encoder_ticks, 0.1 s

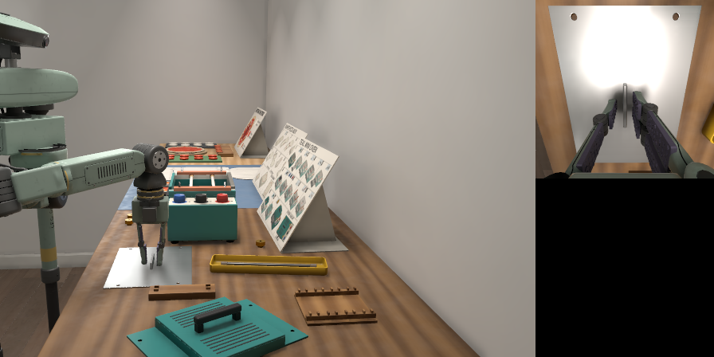R joints 67 99 -75 138 -73 93 -44, 535 22 25, 0 0 -100, 89 46 0, 24. Torso joints 617. Base. Camera 1199 -1028 473, -32 93 -20, 94 33 2
2806,3170,1196,3618,1218,3110,1544,24,617,0,0,2048

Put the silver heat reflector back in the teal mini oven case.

2808,3168,1193,3621,1213,3108,1545,24,617,0,0,2048
